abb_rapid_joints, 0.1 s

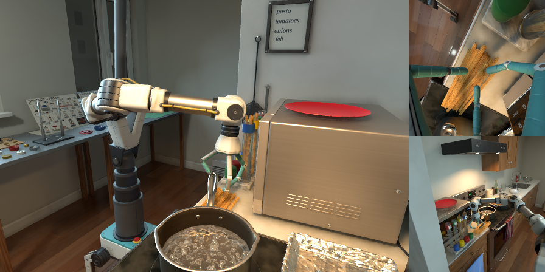R joints 117 35 -119 64 -71 88 -156, 667 -252 947, -5 -8 -100, 100 -1 -5, 44, tips 0 -28 169, 25 14 170, -25 15 170. Torso joints 278. Base. Camera 949 -994 1384, -41 86 -29, 90 44 2
MoveAbsJ [116.8,34.8,-118.7,63.8,-70.8,87.9,-155.9], vmax, fine, tool0;
g_MoveTo 44.3;
Set_thumb [0.0,-28.3,168.9];
Set_index [24.6,14.2,169.5];
Set_middle [-25.1,14.5,169.8];
Set_torso [277.7];
Set_base [0.0,0.0,0.0];

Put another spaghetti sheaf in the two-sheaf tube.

MoveAbsJ [115.7,35.2,-118.2,63.3,-70.5,86.4,-155.1], vmax, fine, tool0;
g_MoveTo 27.8;
Set_thumb [0.0,-19.3,167.9];
Set_index [16.6,9.2,167.5];
Set_middle [-17.0,9.5,167.8];
Set_base [0.0,-0.1,0.0];
